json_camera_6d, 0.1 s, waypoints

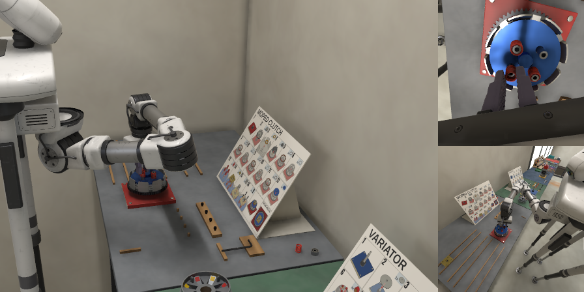R -251 76 1797, -3 92 39, 75 -24 62, 16. Base. Camera 903, 3 -92 -40
{"arm": {"position": [-0.251, 0.076, 1.797], "rotation": [-0.664, -0.306, 0.682, 0.747, -0.237, 0.621], "gripper": 0.016}, "base": [0.000, 0.000, 0.000]}

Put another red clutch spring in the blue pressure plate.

{"arm": {"position": [-0.252, 0.085, 1.801], "rotation": [-0.665, -0.310, 0.680, 0.747, -0.247, 0.617], "gripper": 0.012}, "base": [0.000, -0.001, 0.000]}
